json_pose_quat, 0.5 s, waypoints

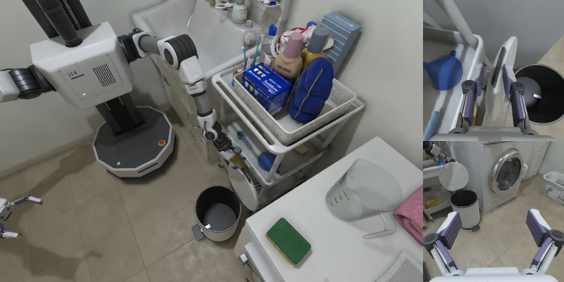R 602 -345 788, 61 75 -25, 79 -61 10, 96. L 749 391 633, 67 30 -68, 24 -95 -18, 29. Camera 1046 100 1473, -49 24 -84, 50 87 -4
{"right": {"position": [0.602, -0.345, 0.788], "rotation": [0.236, -0.695, -0.374, -0.567], "gripper": 0.096}, "left": {"position": [0.749, 0.391, 0.633], "rotation": [0.131, -0.912, -0.077, -0.381], "gripper": 0.029}}

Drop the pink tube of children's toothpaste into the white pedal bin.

{"right": {"position": [0.602, -0.345, 0.787], "rotation": [0.235, -0.695, -0.375, -0.567]}, "left": {"position": [0.726, 0.382, 0.653], "rotation": [0.132, -0.912, -0.076, -0.380]}}
